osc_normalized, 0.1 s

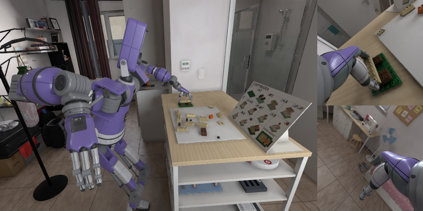R 208 -574 265, 0 0 -100, 54 -84 0, 96, tips 15 -12 123, 21 106 124, 4 106 125, -13 107 122. L 406 509 40, 1 0 -100, -98 -22 -1, 90, tips 14 4 124, 24 -102 125, 6 -101 125, -10 -43 56. Base. Camera 448 -852 553, -20 91 -38, 98 19 -6

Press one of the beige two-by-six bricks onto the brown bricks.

[0.000, 0.000, 0.000, 0.000, 0.000, 0.000, -1.00, 0.000, 0.000, 0.000, 0.000, 0.000, 0.000, 0.000, 0.000, 0.000, 0.000, 0.000, 0.000, 0.000, 0.000, -0.017, 0.000, 0.000, 0.000, -0.57, 0.000, 0.000, 0.000, 0.000, 0.000, 0.000, 0.000, 0.000, 0.000, 0.000, 0.000, 0.000, 0.000, 0.000, 0.000]
